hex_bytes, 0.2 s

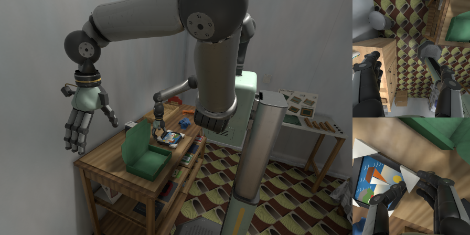R -90 718 1143, 3 100 -3, -98 2 -20, 22, tips 0 -21 145, 23 21 147, 0 19 147, -23 18 146. L -217 275 439, 0 100 0, 40 0 92, 126, tips 0 76 145, 23 -74 147, 0 -74 147, -23 -74 147. Base. Camera 798, 3 43 90, 100 -6 0

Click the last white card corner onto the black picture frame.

7EE81083D800800800DA98008008008008008008008008008008008007FF7FB801800800800000800800800800800800800800800800800800800800800
